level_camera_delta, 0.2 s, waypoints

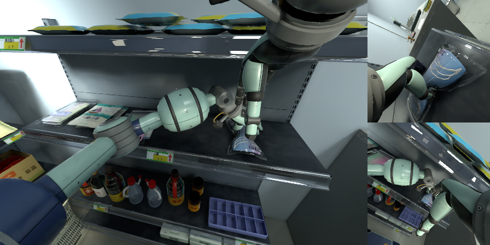R 112 125 228, 0 100 0, 21 0 98, 96, tips 15 -12 123, 21 106 124, 4 106 125, -13 107 122. L 234 346 455, 13 90 41, -97 2 25, 43, tips 16 -24 124, 20 -80 125, 4 -84 125, -13 -86 121. Camera 363, 0 54 84, 100 0 0

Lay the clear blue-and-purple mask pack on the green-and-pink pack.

R500500500 L500500500500500500473t501486496i501516498m500513499r500510500
